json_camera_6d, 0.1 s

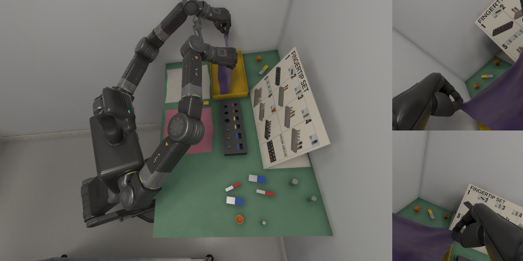R 153 -297 837, 36 15 92, 93 -12 -35, 0, tips 14 40 125, 17 52 126, 6 45 62, -10 43 56, -22 42 51. L 147 -481 931, 38 31 87, -92 16 34, 0, tips 10 -42 124, 17 -49 125, 6 -45 63, -10 -43 56, -22 -42 51. Base. Camera 846, -14 -44 -89
{"right": {"position": [0.153, -0.297, 0.837], "rotation": [-0.061, -0.980, 0.188, 0.930, -0.124, -0.347], "gripper": 0.000, "thumb": [0.014, 0.040, 0.125], "index": [0.017, 0.052, 0.126], "middle": [0.006, 0.045, 0.062], "ring": [-0.010, 0.043, 0.056], "little": [-0.022, 0.042, 0.051]}, "left": {"position": [0.147, -0.481, 0.931], "rotation": [0.035, 0.936, -0.350, -0.925, 0.163, 0.344], "gripper": 0.000, "thumb": [0.010, -0.042, 0.124], "index": [0.017, -0.049, 0.125], "middle": [0.006, -0.045, 0.063], "ring": [-0.010, -0.043, 0.056], "little": [-0.022, -0.042, 0.051]}, "base": [0.000, 0.000, 0.000]}

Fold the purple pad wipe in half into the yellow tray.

{"right": {"position": [0.156, -0.296, 0.840], "rotation": [-0.061, -0.980, 0.187, 0.930, -0.124, -0.347], "gripper": 0.000, "thumb": [0.016, 0.056, 0.120], "index": [0.019, 0.037, 0.120], "middle": [0.006, 0.045, 0.062], "ring": [-0.010, 0.044, 0.056], "little": [-0.022, 0.042, 0.051]}, "left": {"position": [0.149, -0.479, 0.933], "rotation": [0.033, 0.933, -0.358, -0.927, 0.163, 0.339], "gripper": 0.000, "thumb": [0.016, -0.057, 0.119], "index": [0.019, -0.036, 0.119], "middle": [0.006, -0.045, 0.063], "ring": [-0.010, -0.043, 0.056], "little": [-0.021, -0.042, 0.051]}, "base": [0.000, 0.000, 0.000]}
